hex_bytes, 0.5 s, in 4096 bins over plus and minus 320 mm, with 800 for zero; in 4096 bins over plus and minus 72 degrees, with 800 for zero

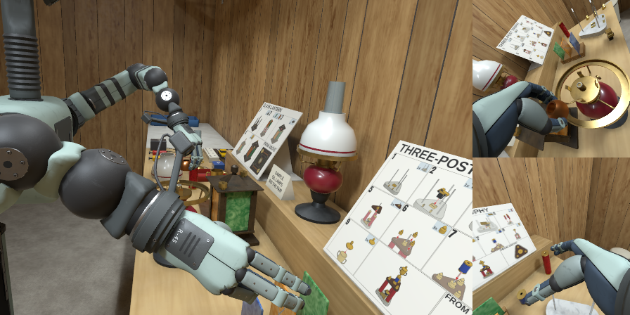R 48 203 305, 68 57 46, 57 -2 -82, 81, tips 12 -10 103, 20 89 104, 5 90 105, -8 34 55. L -124 254 863, -2 100 -6, -86 1 51, 31, tips 13 -17 104, 20 -60 105, 5 -60 105, -9 -35 47. Base. Camera 502, 2 25 97, 100 -8 0

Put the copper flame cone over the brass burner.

80080080080080080000080080080080080080080080080080080080095E74A857800800800CC1800800800800800800800800800800800800800800800
